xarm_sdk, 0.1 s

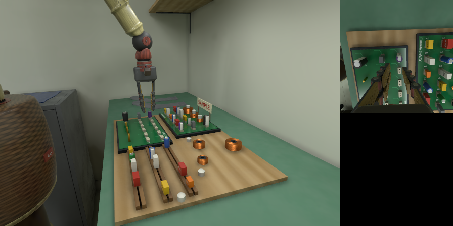R 552 208 95, 1 0 -100, 99 11 1, 30. Camera 512 -603 325, 16 94 -31, 98 -18 -4
arm.set_servo_cartesian([552.5, 208.3, 95.0, 179.6, 0.0, 96.4])
arm.set_gripper_position(195)

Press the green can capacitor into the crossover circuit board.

arm.set_servo_cartesian([541.3, 155.8, 98.4, 179.7, 0.1, 96.4])
